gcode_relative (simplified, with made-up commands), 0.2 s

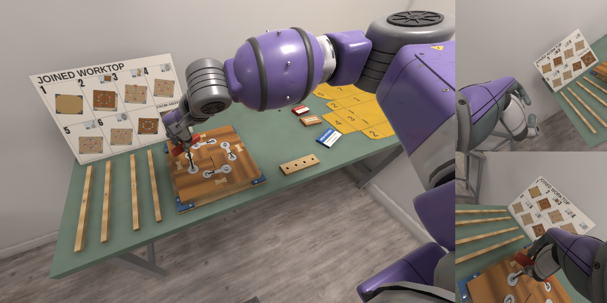R 481 -38 163, 0 -1 -100, 88 48 0, 11, tips 17 33 124, 23 59 125, 5 59 125, -12 58 122. L 397 400 408, 0 0 -100, -100 0 0, 12, tips 18 -28 106, 18 -66 108, 6 -43 74, -10 -40 65. Base. Head -22 49. Camera 139 -30 506, 61 -24 -76, -37 -93 0

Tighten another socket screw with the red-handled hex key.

T1 G91 G1 X3.9 Y0.5 Z0.1 A0.2 B0.0 C-21.8 S0.4
T2 G91 G1 X0.0 Y0.0 Z0.0 A0.0 B0.0 C0.0 S12.4
